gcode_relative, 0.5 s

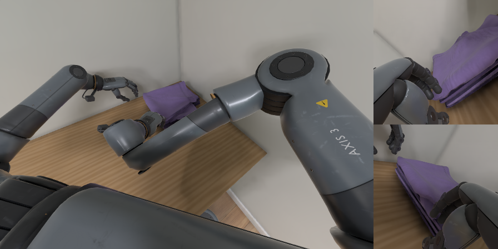R 388 234 95, 20 13 -97, 98 -13 18, 34, tips 17 21 124, 26 72 125, 6 72 125, -15 73 121. L 545 415 105, 28 -18 -94, -69 65 -32, 32, tips 17 -22 124, 26 -71 124, 6 -71 124, -15 -71 121. Base. Head 14 52. Camera 123 18 519, 60 15 -79, 24 -97 0

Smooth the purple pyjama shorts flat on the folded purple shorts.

T1 G91 G1 X-20.1 Y-4.8 Z2.5 A0.0 B-3.5 C14.3 S34.2
T2 G91 G1 X-12.1 Y-3.0 Z6.6 A-1.1 B-1.5 C-0.4 S32.2
